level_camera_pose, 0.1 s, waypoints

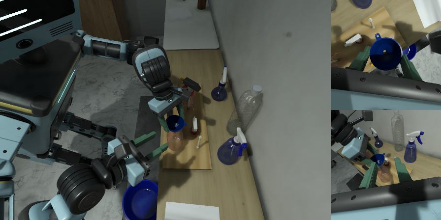R -42 435 206, 68 37 63, 68 0 -73, 40. L 6 528 325, 24 93 -28, -73 -1 -68, 67. Base. Camera 720, -4 81 58, 100 5 0
R489609301568537563568500427040 L502632331524593472427499432067 B500500500

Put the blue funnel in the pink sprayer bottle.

R489609302 L502633331524594474427499432065
